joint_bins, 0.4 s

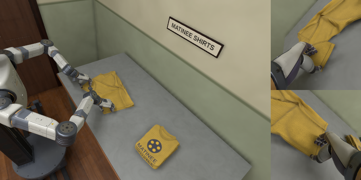R joints 77 43 -94 100 42 -64 73, 612 -177 16, 0 0 -100, 100 -5 0, 46, tips 15 16 124, 21 77 125, 4 77 125, -13 78 122, -28 81 110. L joints 73 42 -92 115 35 -76 83, 532 127 16, 0 0 -100, -100 -3 0, 54, tips 15 -12 124, 21 -81 126, 4 -82 125, -13 -82 122, -28 -84 109. Torso joints 635. Base. Camera 391 -936 1026, 36 60 -71, 89 -44 8

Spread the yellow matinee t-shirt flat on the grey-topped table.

128 128 128 128 128 128 128 70 129 141 126 128 121 127 128 125 127 128 123 128 128 122 128 128 128 128 128 128 128 128 93 129 116 126 128 135 127 128 131 127 128 133 128 128 133 128 128 128 128 128
